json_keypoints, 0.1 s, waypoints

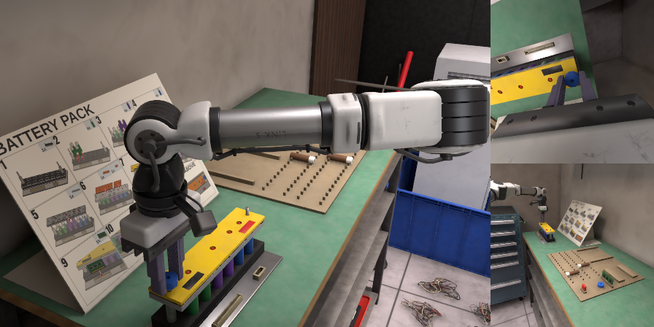R 742 472 106, 1 0 -100, 17 98 1, 27. Base. Camera 445 924 557, 33 -83 -45, -93 -37 0
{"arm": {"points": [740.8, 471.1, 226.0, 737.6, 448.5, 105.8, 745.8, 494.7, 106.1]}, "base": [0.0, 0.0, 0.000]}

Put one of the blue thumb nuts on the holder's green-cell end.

{"arm": {"points": [740.7, 471.1, 221.7, 738.3, 453.2, 101.6, 745.0, 489.9, 101.8]}, "base": [-0.3, 0.1, 0.000]}
